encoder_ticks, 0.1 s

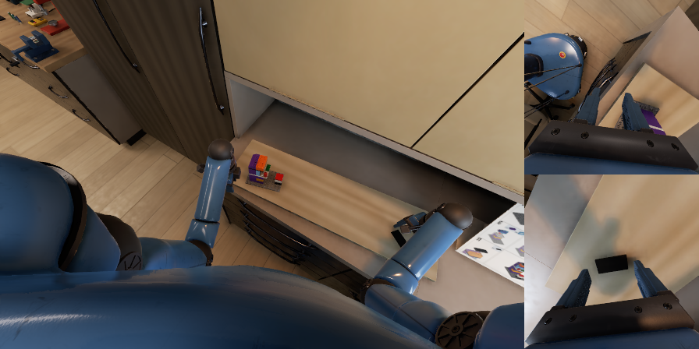R joints 37 10 94 0 -104 21, 413 -462 813, 0 0 -100, 84 54 0, 77. L joints 2 4 109 1 -113 -86, 449 228 858, 0 -1 -100, 99 11 0, 41. Torso joints 686. Base. Camera 96 16 1596, 50 12 -86, 23 -97 0
2465,2156,3119,2050,870,2287,77,2074,2093,3290,2057,762,1074,41,686,0,0,2048

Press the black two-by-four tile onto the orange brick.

2465,2156,3119,2050,870,2286,77,2111,2107,3270,2051,768,1043,41,686,0,0,2048
